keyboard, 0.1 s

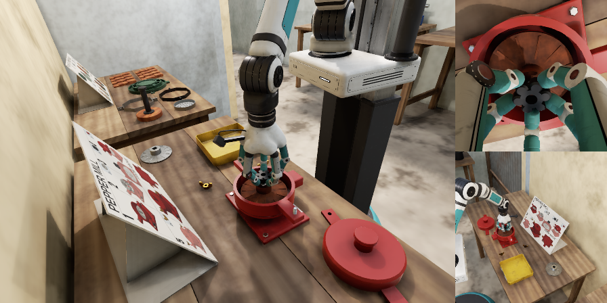R 49 403 502, 0 100 0, 71 0 70, 33, tips 0 -25 146, 23 -7 145, 14 18 145, -14 20 145, -24 -8 146. Camera 517, -5 54 84, 99 10 0

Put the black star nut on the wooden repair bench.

> a5 r8 w4 e1 x15
